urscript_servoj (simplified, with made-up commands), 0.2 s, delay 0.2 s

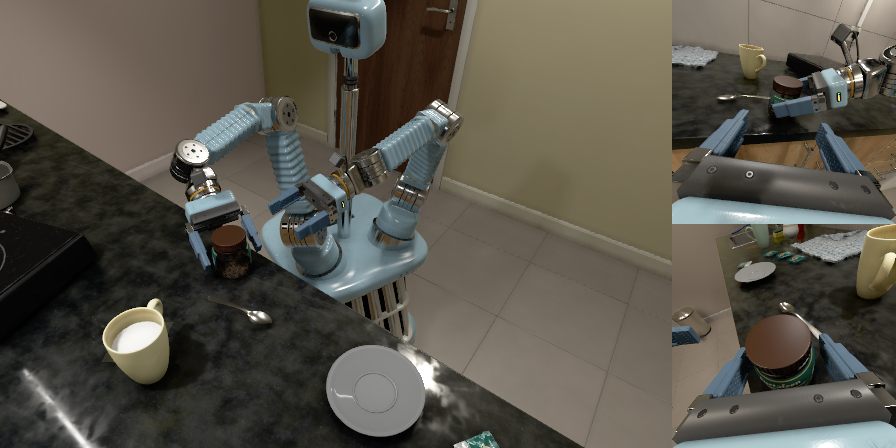R joints 45 -27 -10 103 43 61 104, 333 -498 47, 88 3 -47, 3 -100 0, 94. L joints -47 30 21 87 43 13 117, 317 -369 71, 10 -97 -21, -99 -10 0, 94. Torso joints 243. Camera 964 -658 611, -67 42 -62, 52 86 2
right: servoj([0.7878, -0.4798, -0.1722, 1.8001, 0.7526, 1.0607, 1.8105])
right: rq_move(1)
left: servoj([-0.8246, 0.5288, 0.3737, 1.5207, 0.7506, 0.2187, 2.0429])
left: rq_move(0)
set_torso([0.243])

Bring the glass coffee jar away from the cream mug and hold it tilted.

right: servoj([0.7926, -0.4862, -0.1742, 1.7778, 0.7436, 1.0867, 1.8282])
right: rq_move(0)
